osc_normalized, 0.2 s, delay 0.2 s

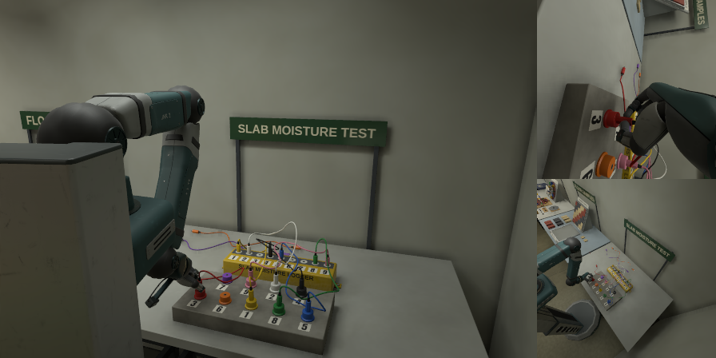R 409 -56 76, 39 -53 -76, 83 55 4, 2, tips 17 35 107, 18 57 110, 7 45 63. Base. Camera -420 -315 597, 96 9 -25, 9 -100 0

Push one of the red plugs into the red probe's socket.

[0.002, 0.000, 0.002, -0.008, -0.013, 0.001, 0.91, -0.005, -0.069, 0.026, -0.012, 0.075, 0.032, 0.000, 0.000, 0.000, 0.000, 0.000, 0.000]
